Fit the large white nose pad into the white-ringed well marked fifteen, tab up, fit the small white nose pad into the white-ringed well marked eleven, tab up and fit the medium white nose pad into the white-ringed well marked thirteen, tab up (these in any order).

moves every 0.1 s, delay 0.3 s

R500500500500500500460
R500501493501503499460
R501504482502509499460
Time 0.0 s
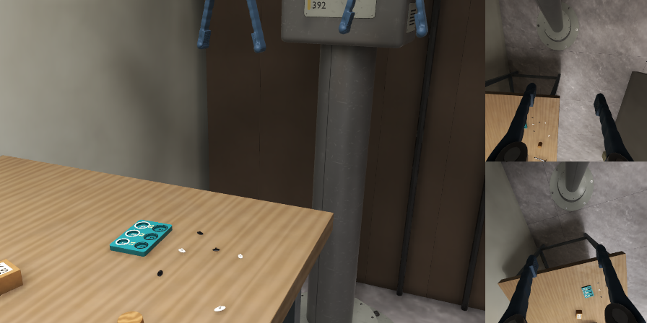C520 R495530514500600500587500451124e432470569 L565519480500600500587500451124e644469458

R502507467504517497500
R504511453505525496460
R504513443506531494460
R505516436506534493460
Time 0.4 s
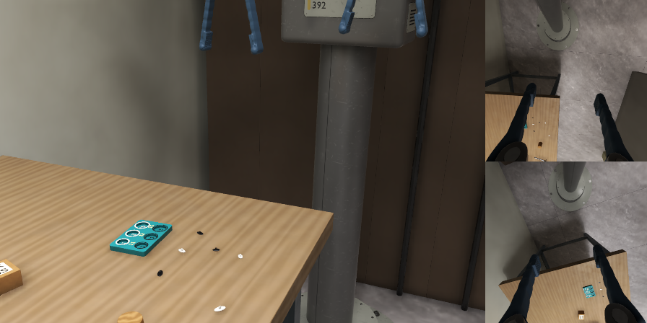C520 R495531510502600502583500444087e434471566 L565519480500600500587500451124e644469458

R505517432506535493467
R505519431505536492500
R505520430503536492500
R505522430502536491500
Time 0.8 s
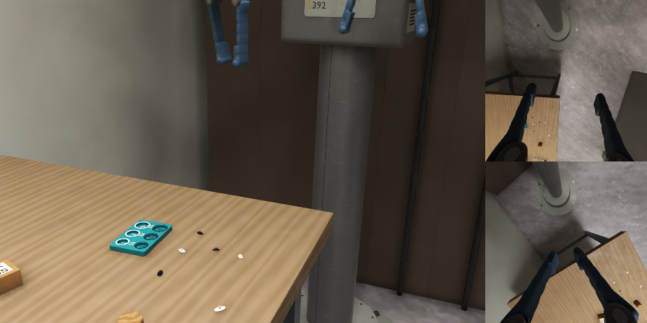C520 R497535491510599508559500419024e440476553 L565519480500600500587500451124e644469458

R505523430501536491500
R505525431501536491500
R505526431499536491500e531534472
R504528432498536491500
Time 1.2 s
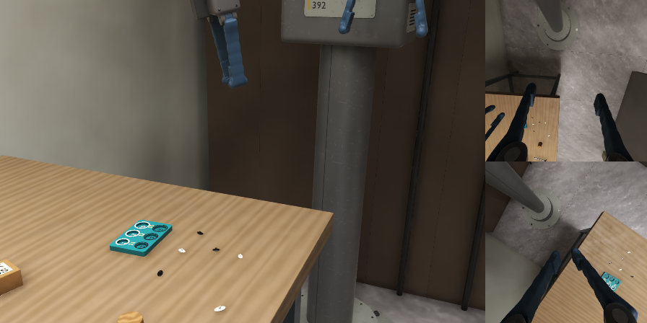C520 R498542469523597506523501403024e449483541 L565519480500600500587500451124e644469458

R504530432497537491500
R503532433497537491500
R504535433495537491500
R503537434494537491500
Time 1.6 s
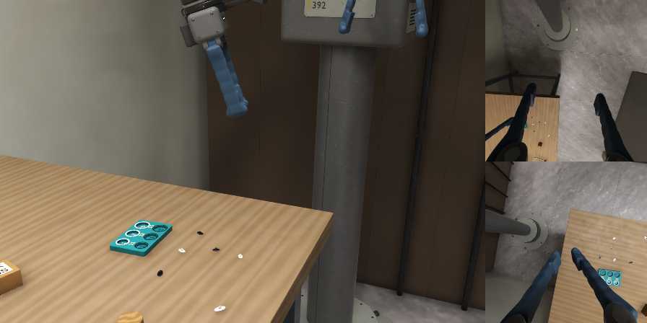C520 R500550447533594496484501401024e460493531 L565519480500600500587500451124e644469458

R503539436493537492500
R502541437493537492500
R502542442492536493500
R501542447491536494500
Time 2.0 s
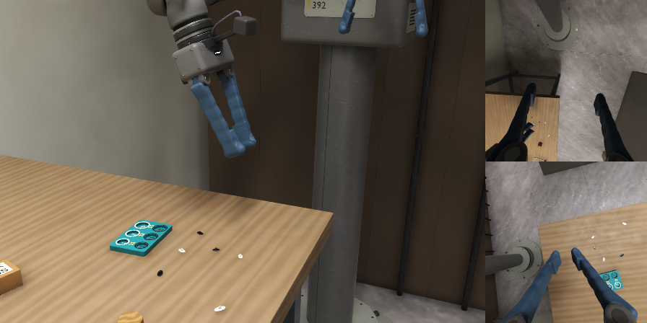C520 R501561427537590478447501415024e473502524 L565519480500600500587500451124e644469458

R499539455491537495500
R499535462490537496500
R498528469490535497500
R499522475490531497500
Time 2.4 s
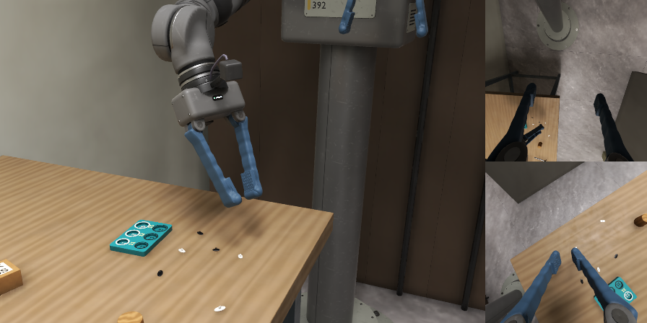C520 R501575410531585458419501442024e487508520 L565519480500600500587500451124e644469458

R499515482492524498500
R500509488494517499500
R500504493496510500500
R500502497497506500500
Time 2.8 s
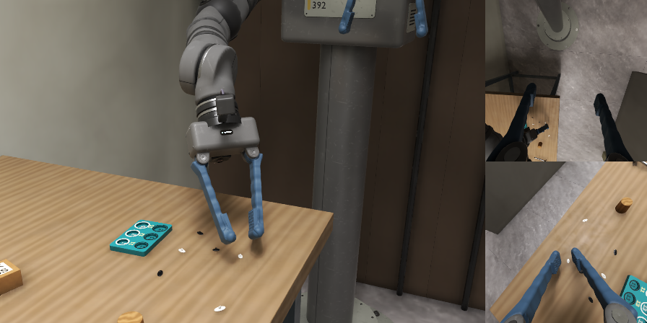C520 R501583402516580442404500473024e489516521 L565519480500600500587500451124e644469458

hold
hold
R500500499
hold
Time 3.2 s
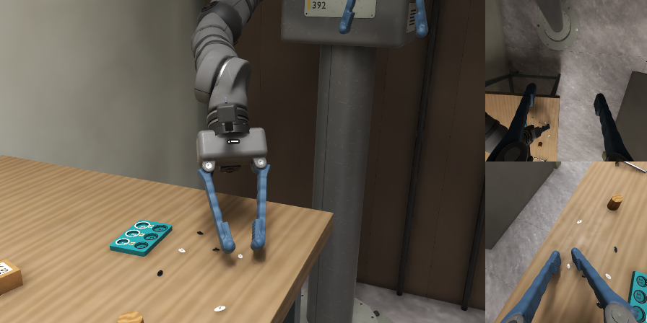C520 R501584400511578438402500482024e489518522 L565519480500600500587500451124e644469458

hold
R500500500
hold
hold
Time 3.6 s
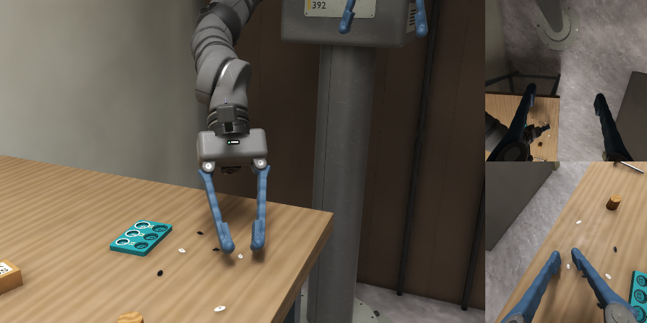C520 R501584400511578438402500483024e489518522 L565519480500600500587500451124e644469458

R500501500500500500476
R500504500
R501507499499500500500
R501509499
R501510499
R500509500499500500500
R500508500
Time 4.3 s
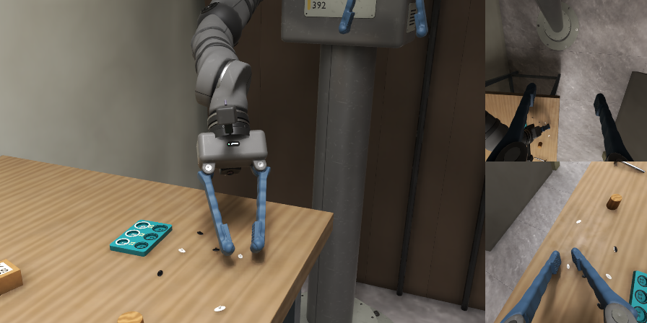C520 R501585400511577438402500483024e490519522 L565519480500600500587500451124e644469458

R500505500
hold
hold
hold
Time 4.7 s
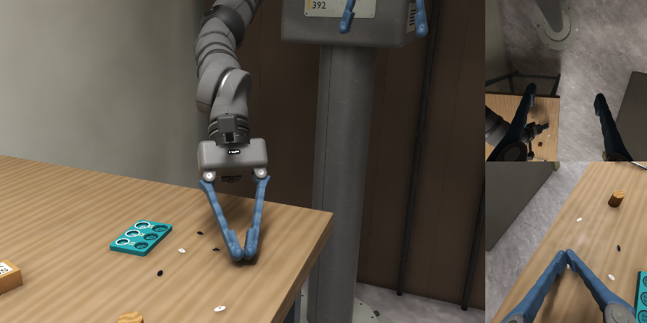C520 R501588400511577437402500482000e491520522 L565519480500600500587500451124e644469458

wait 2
R499502504502500500500
R498502509504500500500
R497503517508500501500
R495503524511500502500
R494503530514500503500
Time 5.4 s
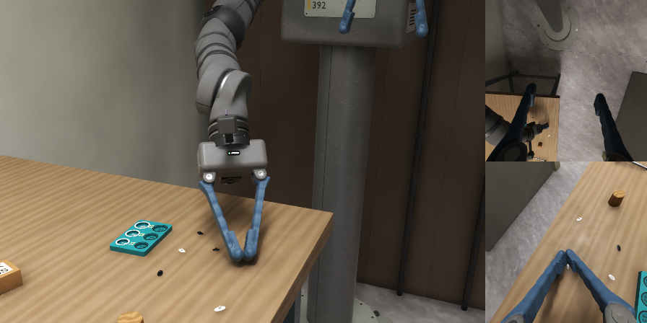C520 R501588400511578438402500482000e490520522 L565519480500600500587500451124e644469458

R493504534516500503500
R492504536517500503500
R493504537517500503500
R493504536517500503500
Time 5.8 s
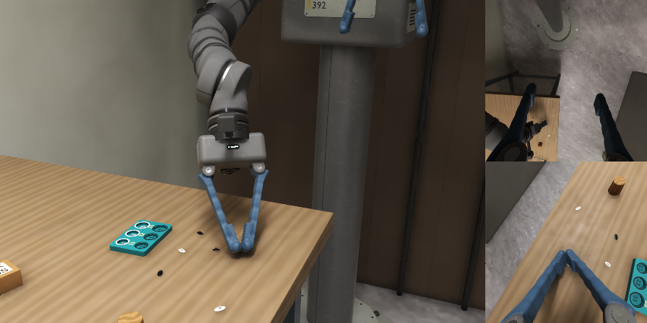C520 R500589408509585448402500482000e485518524 L565519480500600500587500451124e644469458

R494503533516500503500
R494503527514500502500
R496502521510500501500
R497500513508500501500
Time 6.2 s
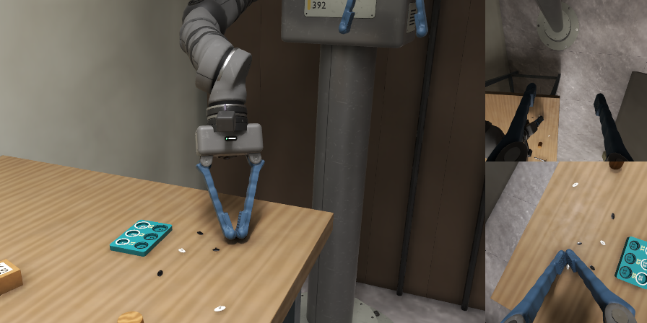C520 R498589419506593464402499482000e481515524 L565519480500600500587500451124e644469458

R499497507508499501520
R499493505508499501500
R499490505508498502500
R500491505506498502500
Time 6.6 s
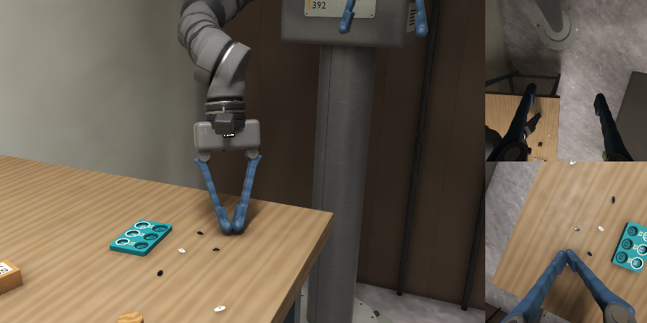C520 R497589425505596474402500482000e482512523 L565519480500600500587500451124e644469458

R500495505505498501500
hold
R499499502502499500500
hold
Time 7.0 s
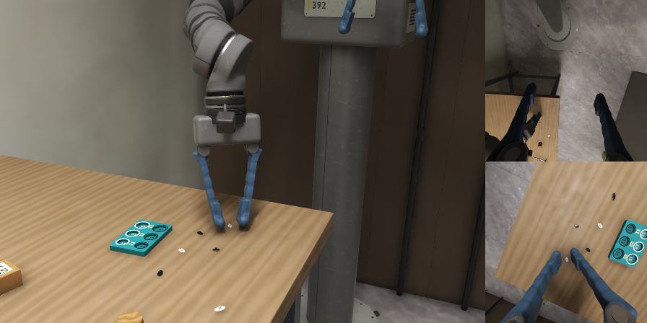C520 R496587426504598481402500480020e486509520 L565519480500600500587500451124e644469458

hold
hold
hold
R500502500500497500492
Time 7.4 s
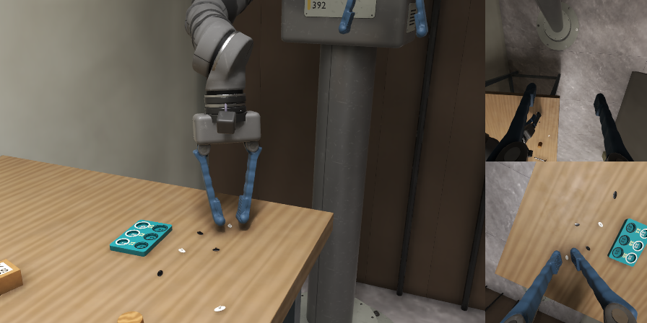C520 R496587427504599483402500479020e487508520 L565519480500600500587500451124e644469458

R500504501500495500500
R500507501
R500508501
R500509501
R500509500500500500488
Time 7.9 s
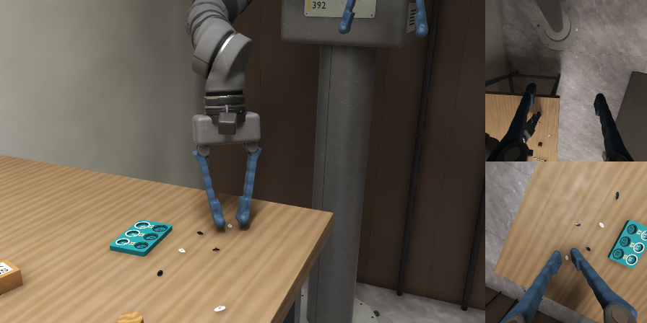C520 R496588427504599483403500476020e487509520 L565519480500600500587500451124e644469458

hold
hold
R501503500
hold
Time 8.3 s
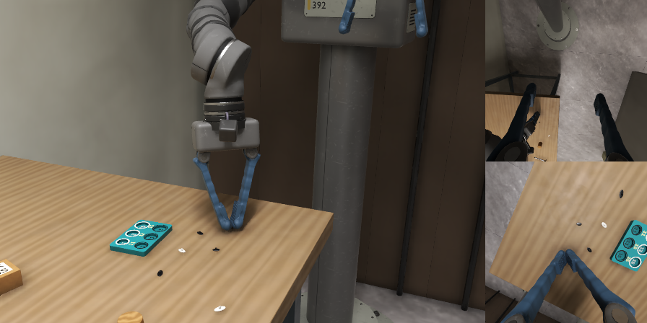C520 R496590427505599483403500475000e488510520 L565519480500600500587500451124e644469458

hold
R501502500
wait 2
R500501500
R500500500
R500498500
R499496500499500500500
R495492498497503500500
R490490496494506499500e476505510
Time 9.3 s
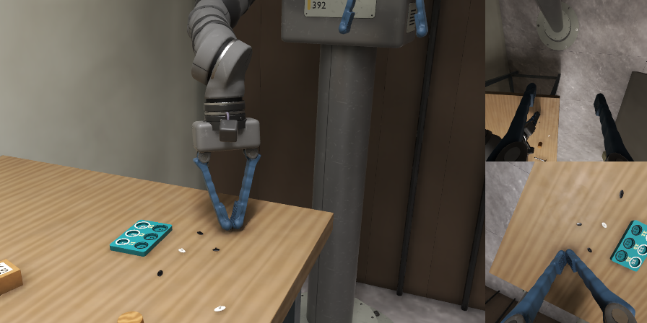C520 R496590427505599484403500475000e488510520 L565519480500600500587500451124e644469458

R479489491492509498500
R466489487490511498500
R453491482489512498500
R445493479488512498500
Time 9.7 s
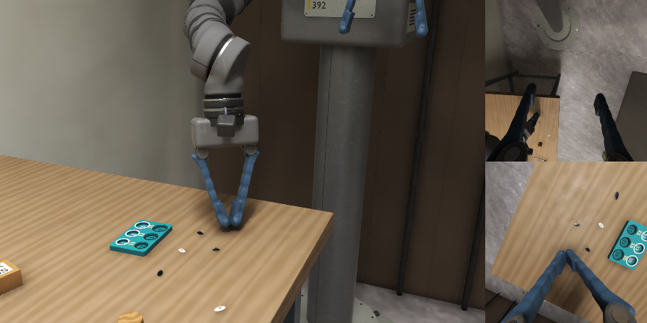C520 R495587426504598480402500479000e482510522 L565519480500600500587500451124e644469458

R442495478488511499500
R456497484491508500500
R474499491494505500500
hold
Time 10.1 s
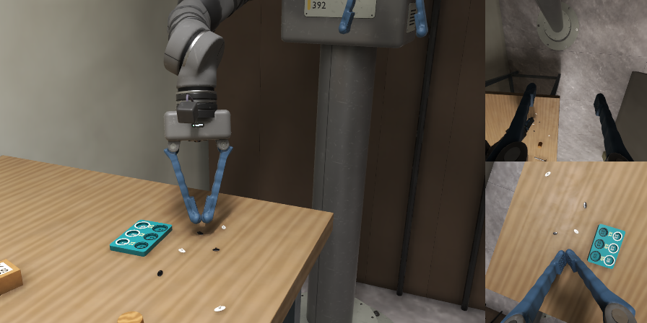C520 R480585421503595468400500491000e477511524 L565519480500600500587500451124e644469458

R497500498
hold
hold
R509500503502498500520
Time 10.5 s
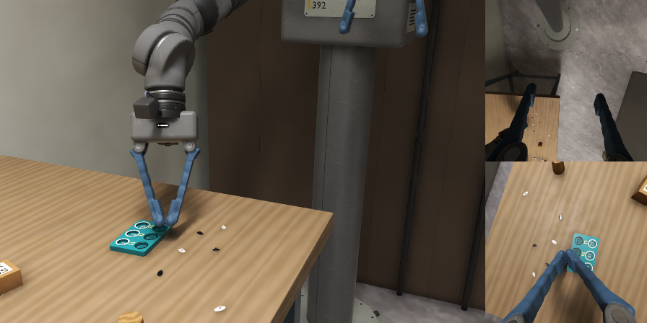C520 R471584418501592462400500497000e476511525 L565519480500600500587500451124e644469458

R519500507504496500500
R532501511507494501500
R541502514508493501500
R545503515509492501500
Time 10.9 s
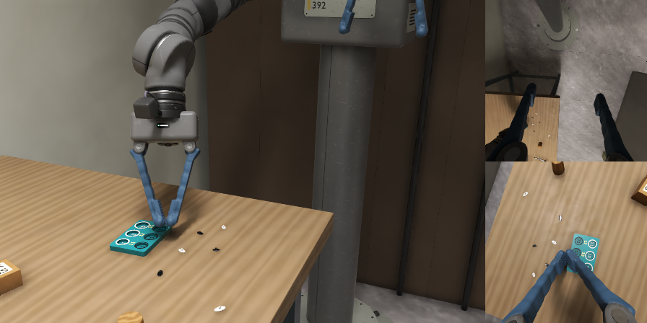C520 R474584418502593463400500496000e476511525 L565519480500600500587500451124e644469458

R543505515509492501500
R534505513509492501500
R525504510508492501500
R516502506507493501500
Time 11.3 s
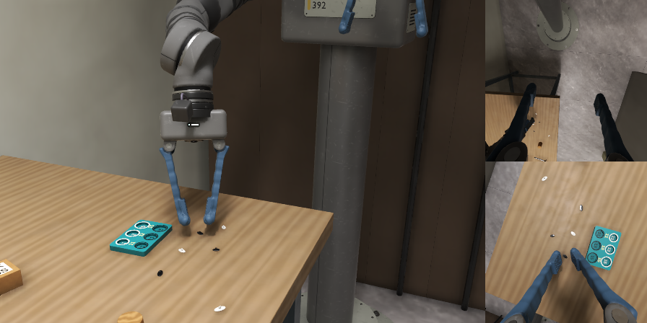C520 R487585422503596471401500488020e479510524 L565519480500600500587500451124e644469458

R509501504505495501500
R505501502503497500500
hold
hold
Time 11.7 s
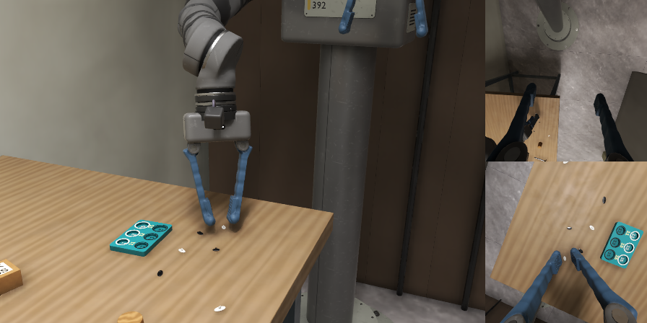C520 R493586425504598479402500480020e485509521 L565519480500600500587500451124e644469458

hold
hold
R500503501500500500492
R500506501
R500508502
